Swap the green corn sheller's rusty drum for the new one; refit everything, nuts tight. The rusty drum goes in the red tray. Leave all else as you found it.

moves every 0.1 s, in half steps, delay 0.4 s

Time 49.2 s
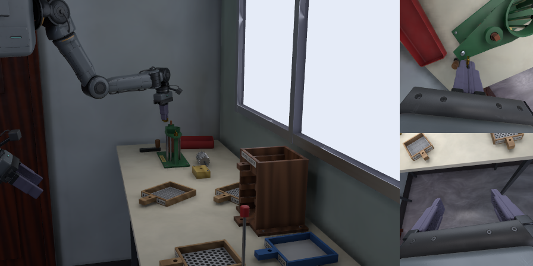C514 R386606533570567524534499406094e265540524 L451608771509599509446512417004e379563702

L432588485492514514500
L436590486484514518500
L445586487481514519500
L458576489483510517500
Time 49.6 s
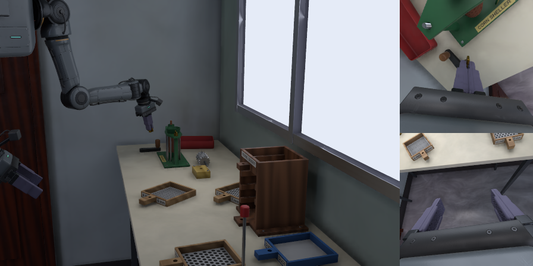C514 R386606533570567524534499406094e265540524 L433623767515598515438521425004e368567688

L476556492489506509500
L491532499496502502521
L498514499
hold
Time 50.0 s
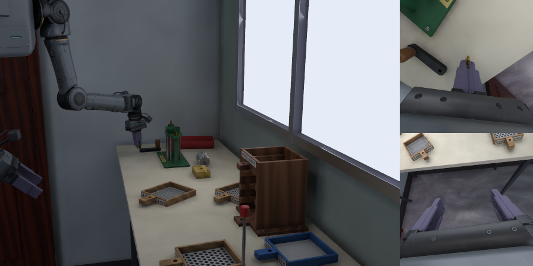C514 R386606533570567524534499406094e265540524 L420642764503600503429504430004e368567691

hold
hold
L500500500
hold
